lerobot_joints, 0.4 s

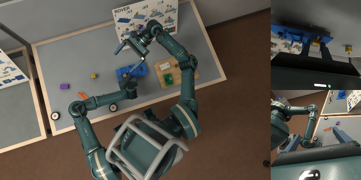R joints 72 38 -36 91 -54 89 -38, 441 -101 1188, -20 88 -43, 98 19 -6, 110. L joints 81 3 -104 103 -143 82 -81, 445 -91 866, 64 -12 -76, 19 98 0, 34. Torso joints 368. Base. Camera 167 -7 2008, 15 -9 -99, -49 -87 0
{"right_j1.pos": 72.1, "right_j2.pos": 38.3, "right_j3.pos": -35.5, "right_j4.pos": 91.0, "right_j5.pos": -53.6, "right_j6.pos": 89.3, "right_j7.pos": -38.3, "right_grip.pos": 100, "left_j1.pos": 80.9, "left_j2.pos": 2.7, "left_j3.pos": -103.9, "left_j4.pos": 102.7, "left_j5.pos": -143.3, "left_j6.pos": 82.2, "left_j7.pos": -81.2, "left_grip.pos": 31, "t1.pos": 367.9, "forward.pos": 0.0, "left.pos": 0.0, "turn_left.pos": 0.0}

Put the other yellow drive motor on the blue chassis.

{"right_j1.pos": 68.5, "right_j2.pos": 36.9, "right_j3.pos": -38.1, "right_j4.pos": 92.1, "right_j5.pos": -58.9, "right_j6.pos": 84.9, "right_j7.pos": -40.4, "right_grip.pos": 59, "left_j1.pos": 83.8, "left_j2.pos": 4.2, "left_j3.pos": -100.6, "left_j4.pos": 108.0, "left_j5.pos": -139.7, "left_j6.pos": 86.2, "left_j7.pos": -80.0, "left_grip.pos": 46, "t1.pos": 367.9, "forward.pos": -0.3, "left.pos": -0.1, "turn_left.pos": 0.0}
